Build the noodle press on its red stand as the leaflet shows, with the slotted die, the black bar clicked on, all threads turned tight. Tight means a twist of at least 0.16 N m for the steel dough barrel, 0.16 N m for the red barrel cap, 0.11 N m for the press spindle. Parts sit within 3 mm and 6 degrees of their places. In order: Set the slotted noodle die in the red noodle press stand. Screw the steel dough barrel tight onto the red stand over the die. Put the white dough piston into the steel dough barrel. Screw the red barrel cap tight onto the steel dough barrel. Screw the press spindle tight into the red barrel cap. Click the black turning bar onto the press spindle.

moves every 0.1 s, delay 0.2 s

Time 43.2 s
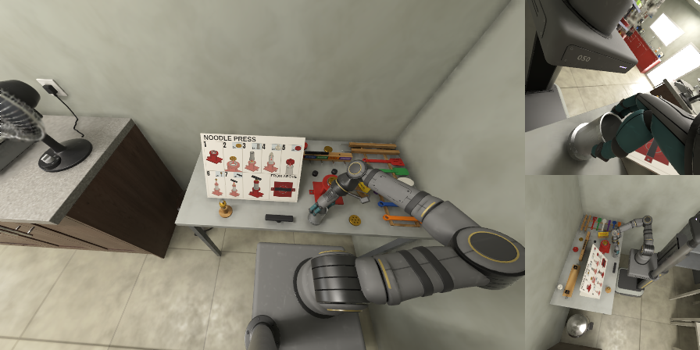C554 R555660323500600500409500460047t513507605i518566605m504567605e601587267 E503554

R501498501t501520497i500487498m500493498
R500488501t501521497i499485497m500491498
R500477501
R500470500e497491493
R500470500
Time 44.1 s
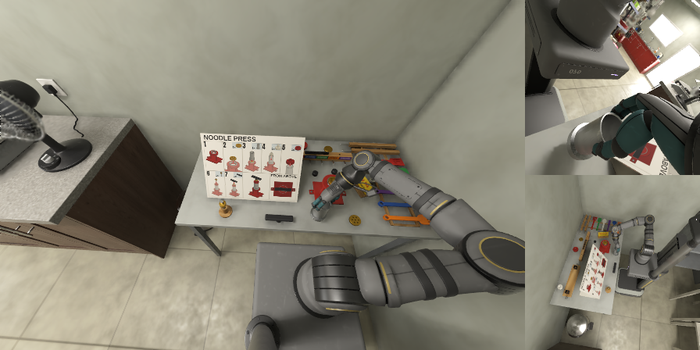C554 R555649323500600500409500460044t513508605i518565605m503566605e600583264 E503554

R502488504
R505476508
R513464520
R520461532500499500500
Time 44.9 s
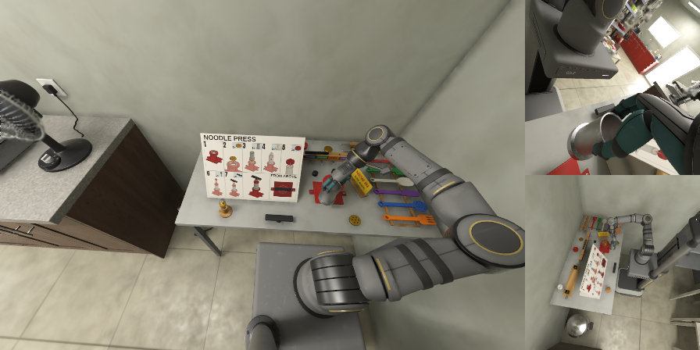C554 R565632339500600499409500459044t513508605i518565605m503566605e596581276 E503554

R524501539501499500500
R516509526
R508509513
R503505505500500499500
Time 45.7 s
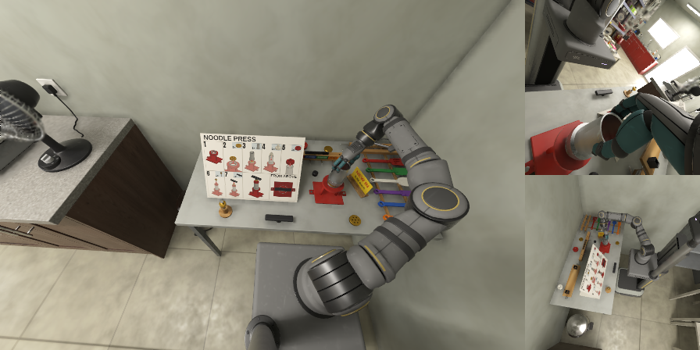C554 R576632356500600500410500457044t513508605i518565605m503566605e592587292 E503554

R500506499
R500508499t500521497i500486498
R500507500
R500506500
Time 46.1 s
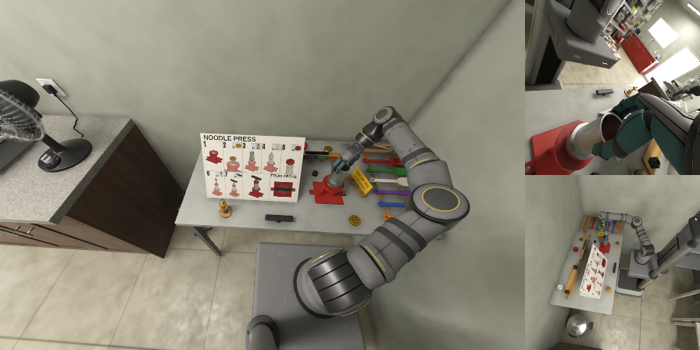C554 R576634355500600500410500457044t513508605i518565605m503566605e592587292 E503554

R500505500
hold
hold
hold
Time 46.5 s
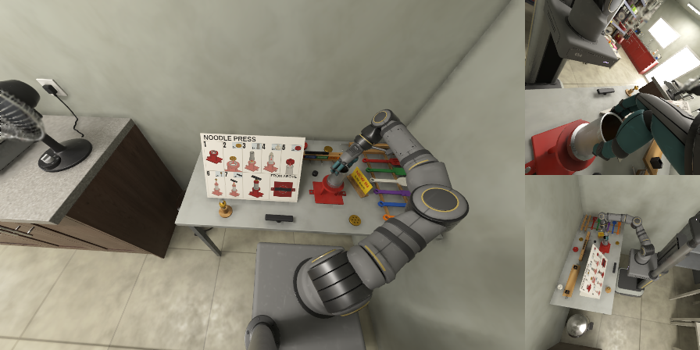C554 R576636355500600500410500457044t512508605i518565605m503566605e592588292 E503554

R500502501501504500500e504503495
R500502501501511500500
R500501500500523500500
R499501501500534500500
R499501501500547500500
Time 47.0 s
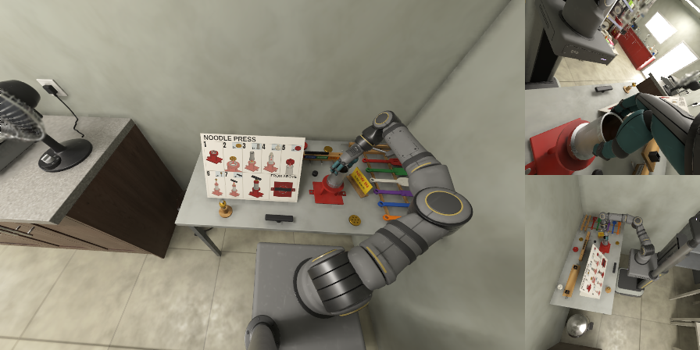C554 R575636355500600501405500470044t511508605i519565605m504566605e594588288 E503554

R500501501500556500500e509481451
R500501502500562500500
R500501502500563501500t503521497
R501501502500564501500
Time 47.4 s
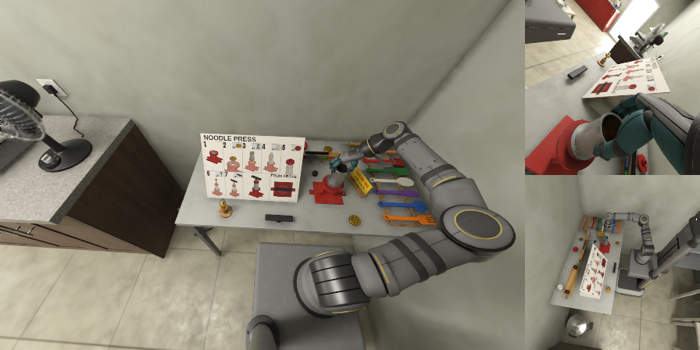C554 R575636356501600500406501534044t511508605i519565605m504566605e597581272 E503554

R501501501500564501500
R501501501500564500500
R501501501500562500500
R501501500501551500500
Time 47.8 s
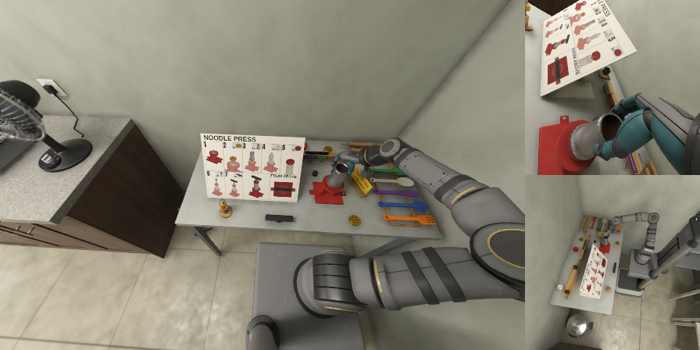C554 R575636356500600500460500592044t512509605i519565605m504566605e585561261 E503554

R502501499501540500500
R502502499500532500500
R502502499499530500500t504520497i498485497
R501501499499530500500
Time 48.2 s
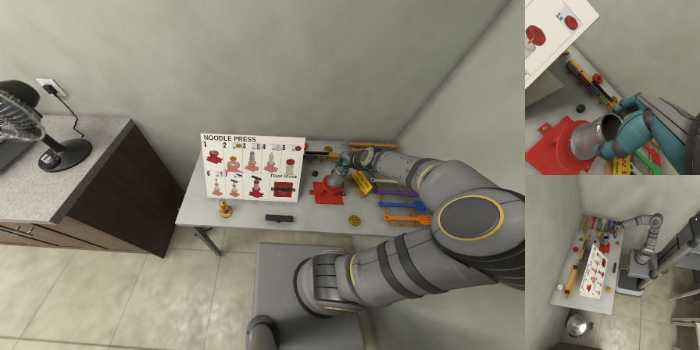C554 R575637357500600500516500599044t512509605i519565605m504566605e560547267 E503554

R501500498500530500500
R501500498500530500500
R501500498500530500500
R501500499500536500500
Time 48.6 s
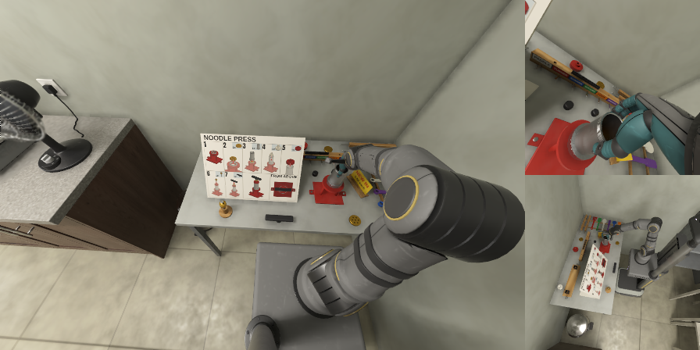C554 R575637357499600500551500586044t513509605i517566605m503566605e547545271 E503554

R501501499500548499500
R502501499500558499500
R502500499500563499500t500519497m501491499
R501500499500564500500
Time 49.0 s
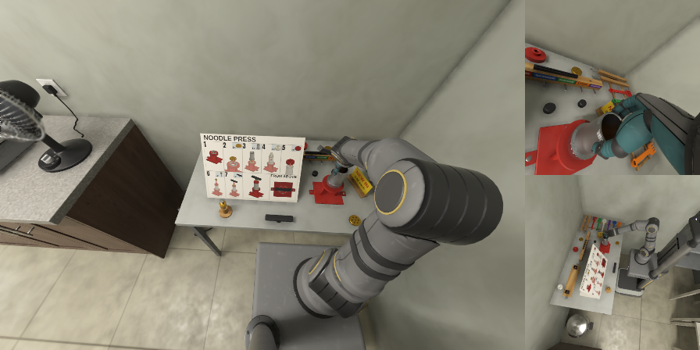C554 R576637357499600501589500546044t514509605i517566605m503566605e548546277 E503554

R501500498499563500500
R500500498499563500500e515527543
R500500498499563500500
R500500498500563500500
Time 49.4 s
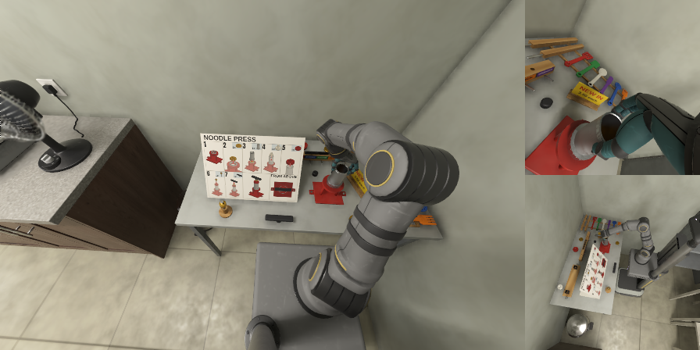C554 R576637356500600501594500466044t514509605i517565605m504566606e553554293 E503554

R500500498500562500500
R499500498500557500500
R499500499500547500500
R499500499500533500500t499521497m500493498e501513511
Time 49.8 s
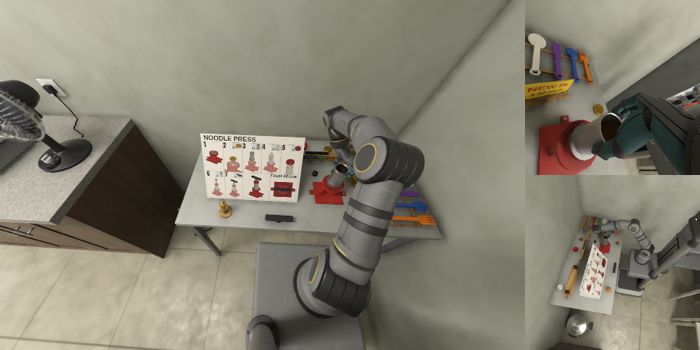C554 R576637356500600500541500409044t514508605i517565605m504565606e557565305 E503554

hold
hold
hold
Rt499517498i500488498m500494499
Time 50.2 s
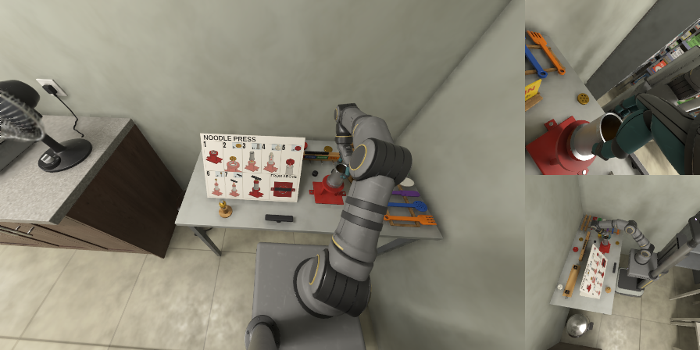C554 R576637356500600500513500401044t513508605i517565605m504565605e557568307 E503554

R500501500t500506500i500496500m500498500
R500501500500496500500t500499500i500501500m500501500e494497500
R500501500500491500500t500499500m500501500e491496499
R500501501501481500500t500499500i499502500m500502500
R500500501500471500500t500498500i500502500m500502500
R501499501500457500500t500496500i500506500m500506500
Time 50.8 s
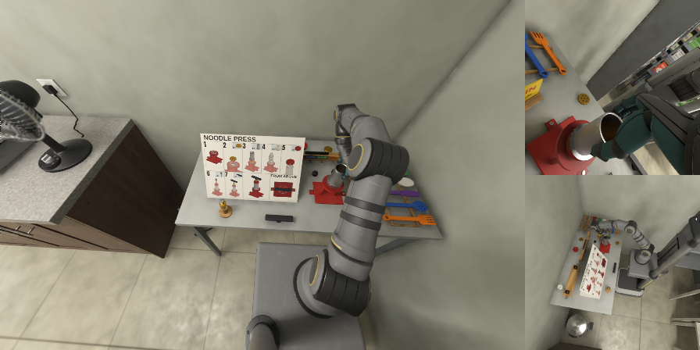C554 R576637356500600500520500402048t514506605i518567605m504567606e555567307 E503554

R500499501500446500500t499495500i500509500m500508500
R500499501500439500500t499498500i500507500
R500499501500437500500
R499499501500437500500
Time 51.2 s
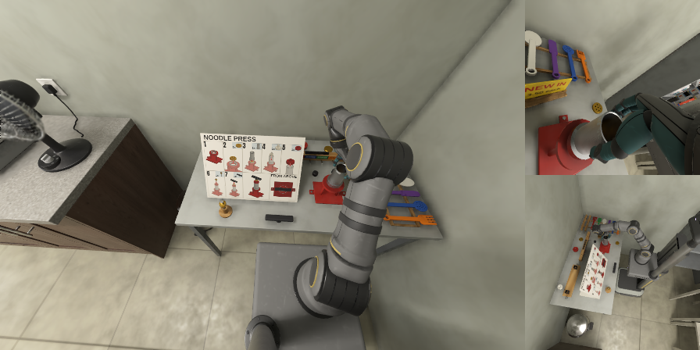C554 R576637356500600500570500428059t513502605i517574606m504574606e550558299 E503554

R499499501500437500500t500501500
R499499501500437500500
R499500500500438500500
R499500500500441500500
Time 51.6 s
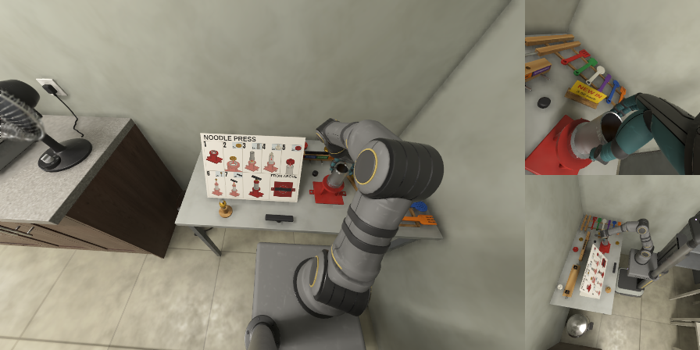C554 R576637357500600500600500502060t513503605i517576606m504576606e547548284 E503554

R499500500500444500500
R499500500500452500500
R499499500501464500500
R500499501501472501500
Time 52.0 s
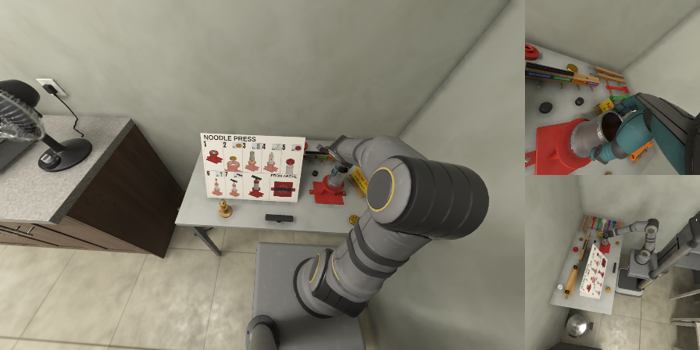C554 R576637356500600499571500570060t513503605i517576606m504576606e545545273 E503554

R500499501500476500500
R501500501500476500500
R501501500500475500500
R501500501500472500500e523502496
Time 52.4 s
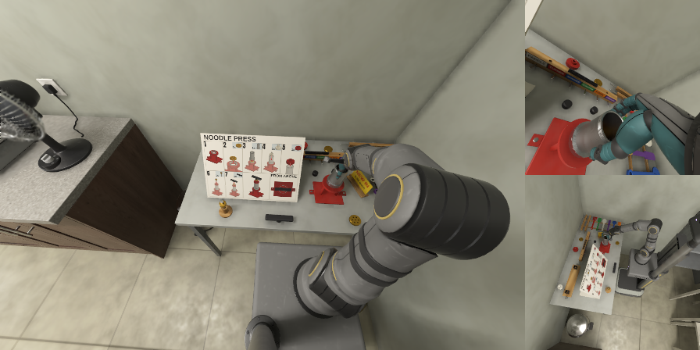C554 R575637356500600500541500591060t513503605i517576606m504576606e546544271 E503554

R500499501500470500500
R500499501501468500500
R500499501501463501500
R501499500501452500500
